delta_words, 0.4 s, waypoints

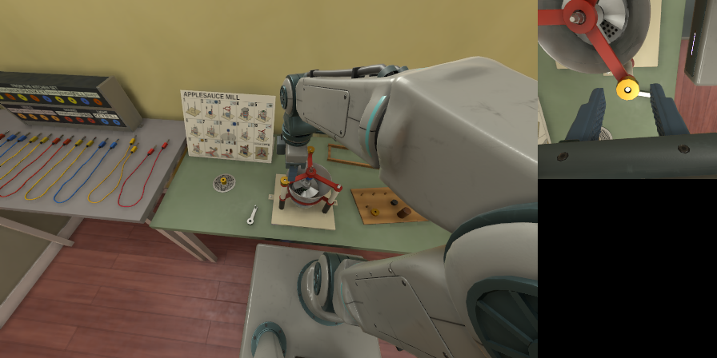R 64 402 322, 0 100 0, -3 0 -100, 43. Base. Camera 651, 0 81 59, 100 0 0

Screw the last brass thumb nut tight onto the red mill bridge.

R right 123 down 8 near 8 ccw 28 open 4 B500500500
